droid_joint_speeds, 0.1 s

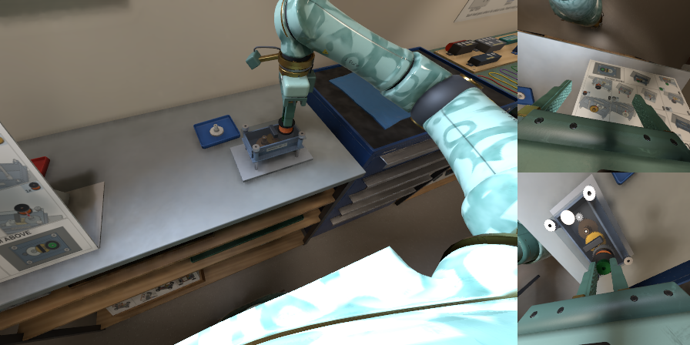R joints 82 43 -58 102 135 -143 -142, 514 -236 954, 0 0 -100, 94 -33 0, 23. L joints 142 69 -104 115 165 -135 97, 403 337 1105, 0 -1 -100, 1 100 -1, 110. Torso joints 257. Base. Head -21 55. Camera 169 -25 1280, 53 -21 -82, -36 -93 0

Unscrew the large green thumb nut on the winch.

[-0.01, -0.01, 0.01, -0.01, 0.00, -0.01, -0.05, 0.86, -0.01, 0.00, 0.00, -0.01, -0.01, 0.00, -0.01, 0.00, 0.000, 0.000, 0.000, 0.00, 0.00, 0.00]
